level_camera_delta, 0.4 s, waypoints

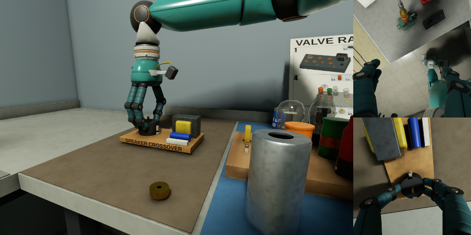R -71 99 432, -1 100 0, -51 -1 -86, 42, tips 0 -30 145, 12 29 146, -12 29 147. L -439 -145 -90, 0 100 0, 82 0 57, 126, tips 0 75 145, 12 -74 147, -12 -74 147. Base. Head -34 12. Camera 149, 0 21 98, 100 0 0

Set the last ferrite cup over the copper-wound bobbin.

R500486498501501500510t500494500i500506500m500506500 L500500500 B500500500
